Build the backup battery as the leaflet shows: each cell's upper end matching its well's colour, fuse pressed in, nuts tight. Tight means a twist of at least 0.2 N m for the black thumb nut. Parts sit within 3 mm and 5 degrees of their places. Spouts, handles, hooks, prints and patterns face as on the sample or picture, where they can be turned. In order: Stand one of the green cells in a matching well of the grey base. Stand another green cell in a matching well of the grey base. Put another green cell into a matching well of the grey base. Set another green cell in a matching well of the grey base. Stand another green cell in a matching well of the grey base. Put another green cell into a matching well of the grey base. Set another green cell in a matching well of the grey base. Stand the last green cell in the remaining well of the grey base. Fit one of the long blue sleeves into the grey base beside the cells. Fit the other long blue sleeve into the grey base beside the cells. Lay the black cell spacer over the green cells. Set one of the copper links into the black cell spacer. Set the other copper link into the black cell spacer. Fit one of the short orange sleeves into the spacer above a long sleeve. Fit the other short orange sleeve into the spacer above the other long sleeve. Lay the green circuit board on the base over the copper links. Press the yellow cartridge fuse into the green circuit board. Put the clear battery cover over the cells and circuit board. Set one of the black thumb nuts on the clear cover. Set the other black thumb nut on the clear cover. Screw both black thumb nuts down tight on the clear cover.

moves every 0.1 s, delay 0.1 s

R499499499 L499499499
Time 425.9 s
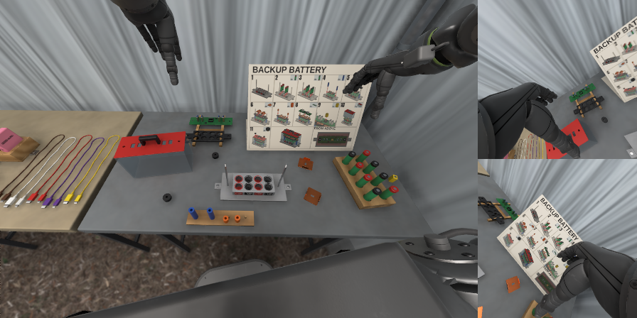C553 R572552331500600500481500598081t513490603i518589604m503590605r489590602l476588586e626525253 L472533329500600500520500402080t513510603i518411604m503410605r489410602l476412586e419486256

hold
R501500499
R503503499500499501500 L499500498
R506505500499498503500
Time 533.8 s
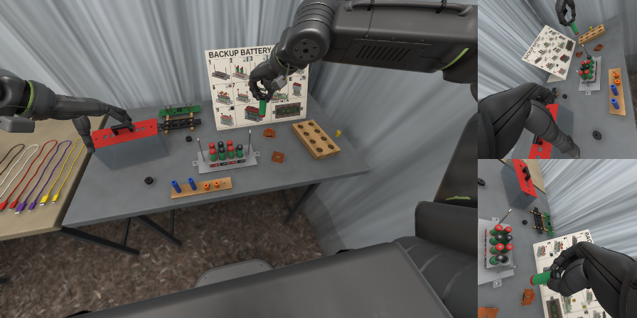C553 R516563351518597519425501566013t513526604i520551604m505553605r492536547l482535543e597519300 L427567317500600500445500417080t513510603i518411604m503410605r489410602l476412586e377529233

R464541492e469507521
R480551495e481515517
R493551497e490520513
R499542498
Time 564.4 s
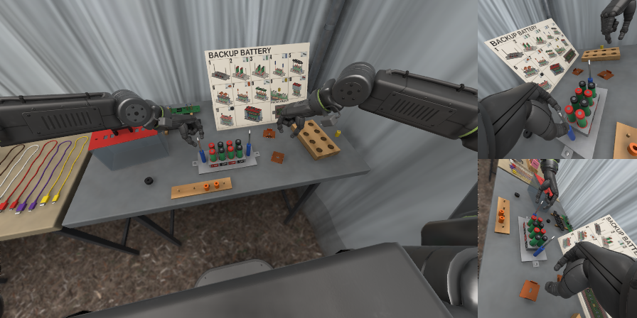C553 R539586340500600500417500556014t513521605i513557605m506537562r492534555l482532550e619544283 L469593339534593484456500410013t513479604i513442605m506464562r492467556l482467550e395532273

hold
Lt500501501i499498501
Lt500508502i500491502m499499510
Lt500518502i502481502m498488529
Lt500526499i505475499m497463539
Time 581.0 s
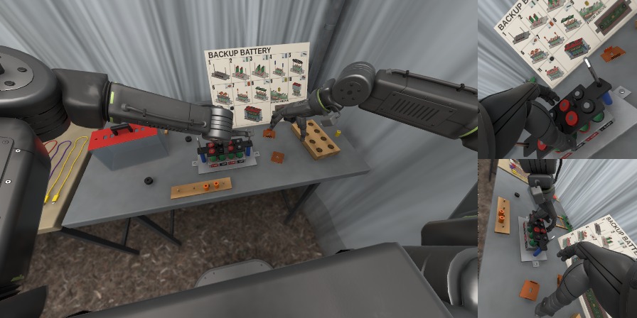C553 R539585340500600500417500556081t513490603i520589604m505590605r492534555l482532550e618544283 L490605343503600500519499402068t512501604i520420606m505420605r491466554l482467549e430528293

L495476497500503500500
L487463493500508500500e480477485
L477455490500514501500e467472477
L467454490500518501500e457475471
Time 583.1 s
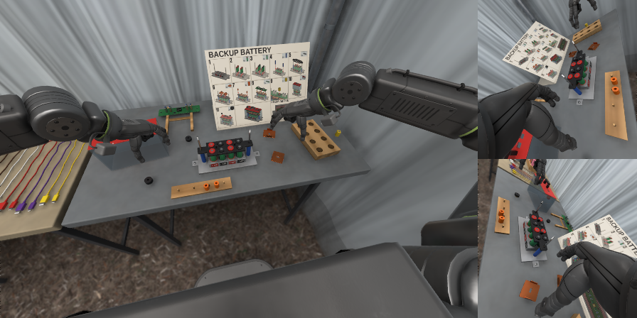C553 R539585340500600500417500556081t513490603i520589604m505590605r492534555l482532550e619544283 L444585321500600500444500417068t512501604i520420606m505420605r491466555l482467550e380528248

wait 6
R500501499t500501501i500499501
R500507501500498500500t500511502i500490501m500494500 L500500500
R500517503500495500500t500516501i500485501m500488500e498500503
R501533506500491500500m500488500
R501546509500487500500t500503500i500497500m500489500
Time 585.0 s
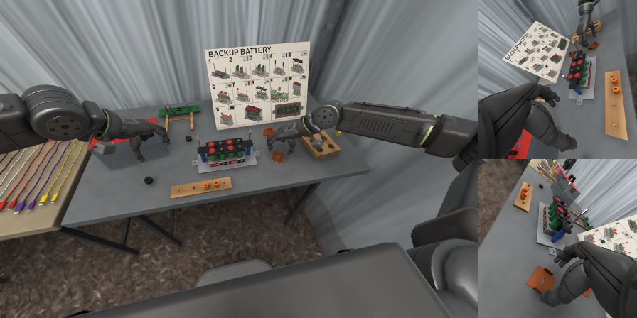C553 R540613345500600500406500535054t513506604i520572605m505572605r492534555l482532550e614550289 L444584321500600500444500417068t512501604i520420606m505420605r491466555l482467550e380527248

hold
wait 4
R500504499
R501509499501500500500
R501513499
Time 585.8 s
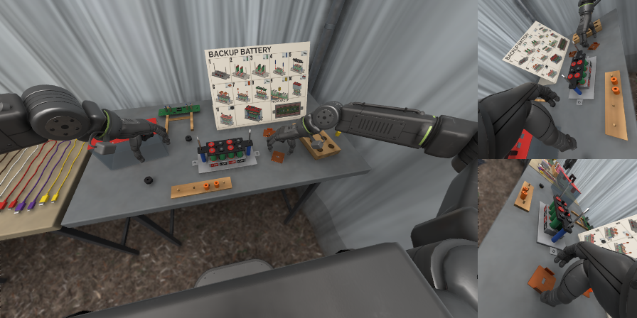C553 R540613345500600500406500535054t513506604i520572605m505572605r492534555l482532550e614551290 L444584321500600500444500417068t512501604i520420606m505420605r491466555l482467550e380527248

R501514499
R500513499
R500511499
R500507499
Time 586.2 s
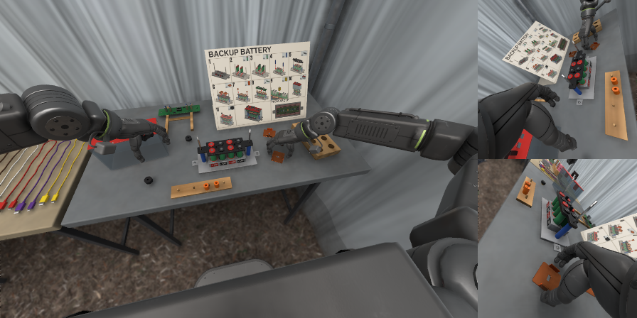C553 R540618345500600501406500534054t513506604i520572605m505572605r492534555l482532550e614552290 L444584321500600500444500417068t512501604i520420606m505420605r491466555l482467550e380527248

hold
hold
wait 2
Rt500505500i500495500m500495500
hold
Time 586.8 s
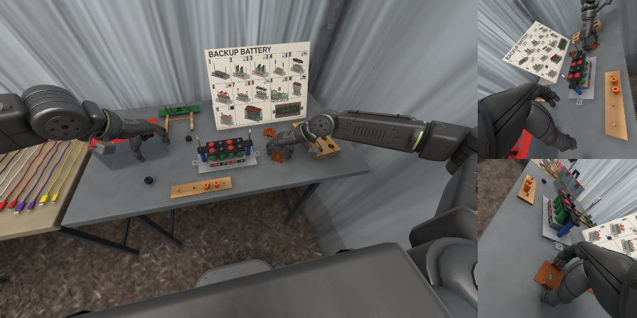C553 R540620345500600501406500534054t513506604i520572605m505572605r492534555l482532550e614553290 L444584321500600500444500417068t512501604i520420606m505420605r491466555l482467550e380527248

Ri500495500m500495500
Rt500504500i500495500m500495500
Rt500504500i500495500m500495500
Rt500504500i500495500m500495500
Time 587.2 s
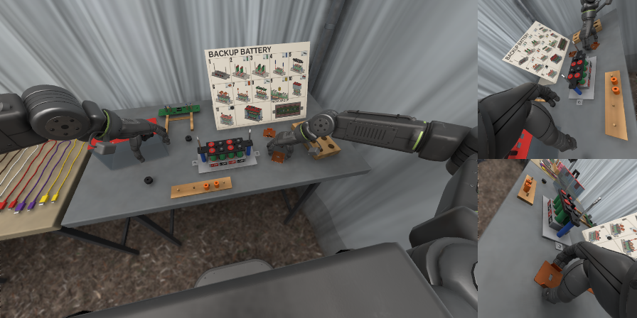C553 R540620345500600501406500534043t513511605i520566605m505567605r492534555l482532550e614553290 L444584321500600500444500417068t512501604i520420606m505420605r491466555l482467550e380527248

Rt500502500i500499500m500499500
Rt500506499i500499499m500498499r500500498l500501499
R500496499l500500498
R500489499t500507500i500497500m500497499r500500497
R496478499500502500500t500506500l500500498e500489501
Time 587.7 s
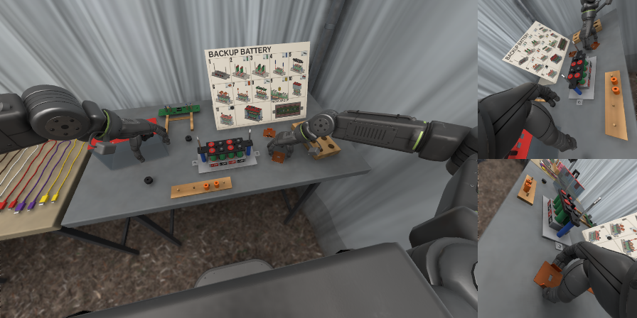C553 R540619345500600501406500534041t513512604i520565605m505565605r492534554l482533549e614553290 L444584321500600500444500417068t512501604i520420606m505420605r491466555l482467550e380527248

R489466499500507500500e499485502
R481455498500512500500r500501498l500501498
R474447497500515500500
R471443497500517500500
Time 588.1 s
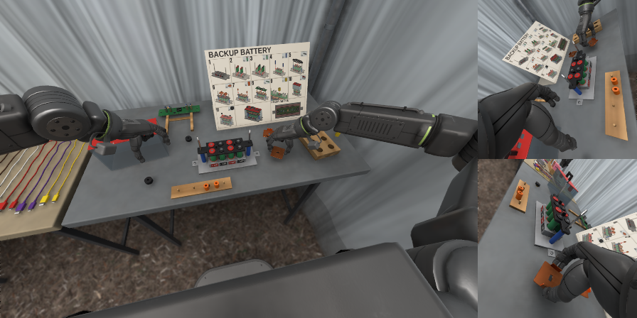C553 R537610345500600501409500540041t512512605i520565606m505565605r492534552l482533547e614549290 L444585321500600500444500417068t512501604i520420606m505420605r491466555l482467550e380528248

R470441497500519500500
R469441495500519500500
R467442493500519500500
R465452486500519500500e479474518
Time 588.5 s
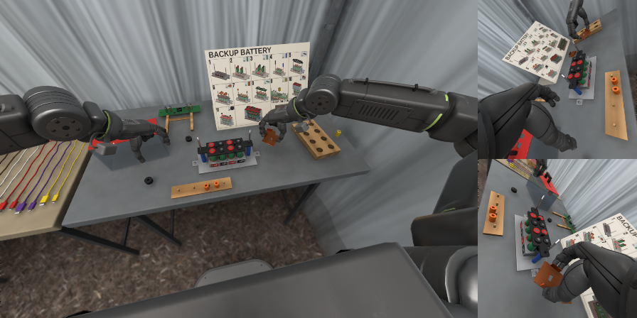C553 R528591344501600501419500558041t512512605i520565606m505565605r492535551l482534546e611543293 L444585321500600500444500417068t512501604i520420606m505420605r491466555l482467550e380528248

R462468476500520501500
R458483472500521501500
R453493475500522501500
R449497487500522500500
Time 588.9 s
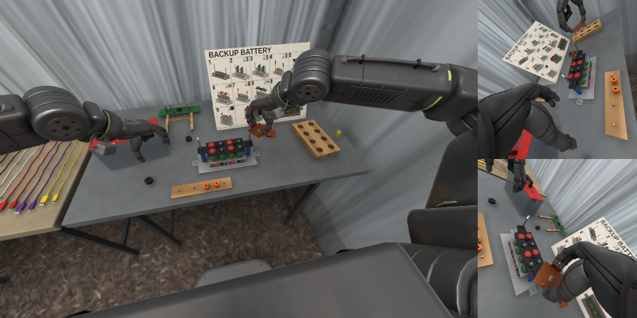C553 R515579338501600501434500575041t512512605i520565606m505565605r492535551l482534546e603535300 L444585321500600500444500417068t512501604i520420606m505420605r491466555l482467550e381528248

R446499503500522501500e436479533
R448505514500522501500e432474527
R453515519500521501500e434475520
R460527516500520500500t501506499e437481515
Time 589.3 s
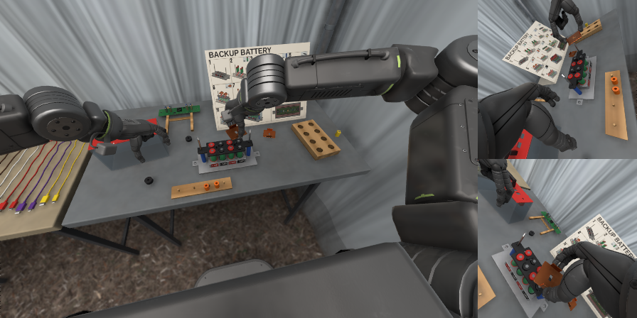C553 R498579337501600500455500589041t512512605i520565606m505565605r492535551l482534546e584528310 L444585321500600500444500417068t512501604i520420606m505420605r491466555l482467550e381528248

R466539510501518500500e441494513
R474541504501515500500e451504511
R483537500501511501500
R491525499
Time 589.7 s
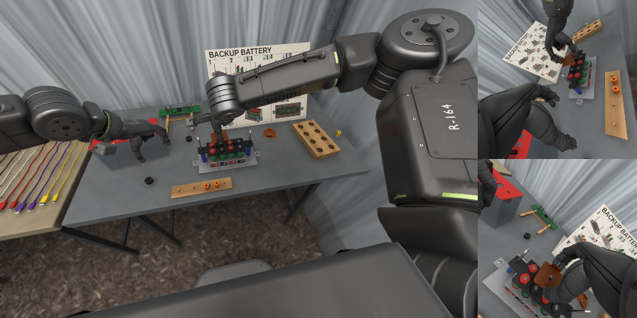C553 R485590342501600500475500597041t513512604i520565606m505565605r492535551l482534546e565524315 L444585321500600500444500417068t512501604i520420606m505420605r491466555l482467550e381528248

R497514499
hold
hold
hold
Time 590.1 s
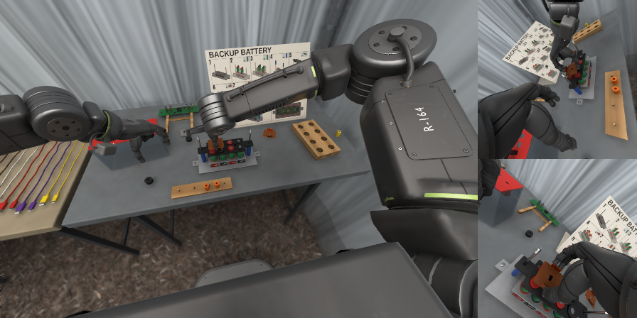C553 R483596341500600501480499598041t513512604i520565606m505565605r492535551l482534546e560527316 L444585321500600500444500417068t512501604i520420606m505420605r491466555l482467550e381528248

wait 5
R501499499500501500500
hold
R502500500
R502501501501500501500
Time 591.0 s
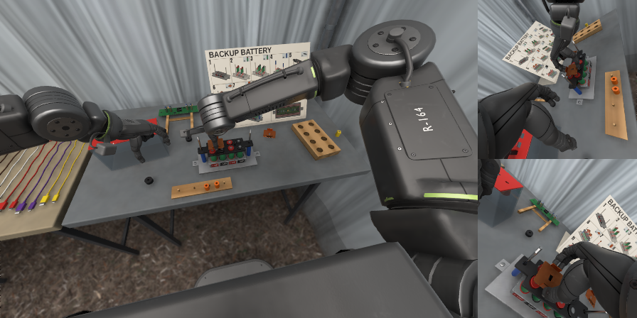C553 R483596341500600501481499598041t513512604i520565606m505565605r492535551l482534546e560527316 L444585321500600500444500417068t512501604i520420606m505420605r491466555l482467550e381528248

R502502501
hold
R501502500
R501502499
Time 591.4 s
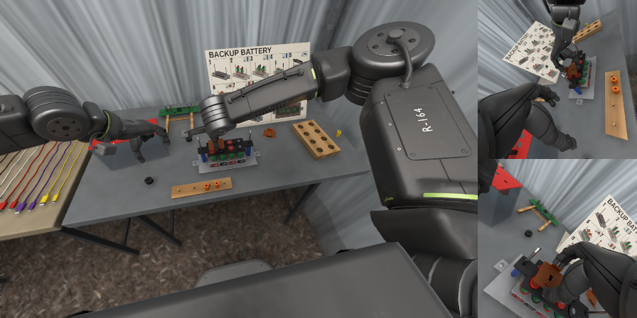C553 R483597342499600501481499598041t513512604i520565606m505565605r492535551l482534546e560528317 L444585321500600500444500417068t512501604i520420606m505420605r491466555l482467550e381528248

R501504499
R501506499
R501508499
R501507499
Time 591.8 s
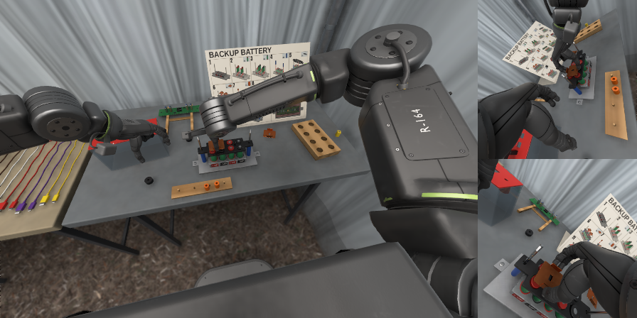C553 R483598342499600501481499598041t513512604i520565606m505565605r492535551l482534546e560529317 L444585321500600500444500417068t512501604i520420606m505420605r491466555l482467550e381528248

R501505499
hold
hold
hold
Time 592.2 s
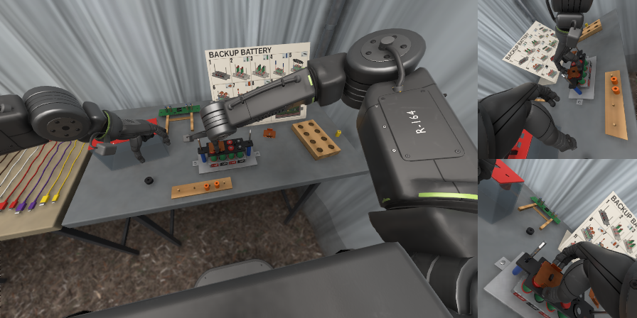C553 R483601342499600501481499598041t513512604i520565606m505565605r492535551l482534546e560530317 L444585321500600500444500417068t512501604i520420606m505420605r491466555l482467550e381528248

hold
hold
hold
R502500499
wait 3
Rt500504500m500498500
Rt500501500i500499500m500499500
Rt500499500i500501500m500501500
Rt500499500i500502500
Rt500498500i500502500m500502500
Rt500498500i500503500m500503500
Rt500495500i500507500m500506500r500500501l500500501
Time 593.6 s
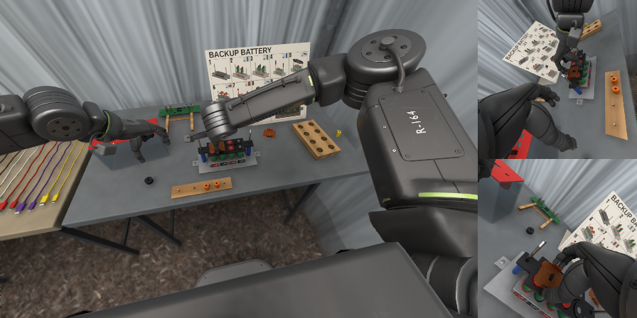C553 R483601342499600501481499598045t513510604i520567606m505567605r492535551l482534546e560530317 L444585321500600500444500417068t512501604i520420606m505420605r491466555l482467550e381528248

Rt500497500i500506500r500500502
Rl500500501
Ri500501500r500500502l500500501
Rl500500501
Rr500500502l500500501
Rl500500501
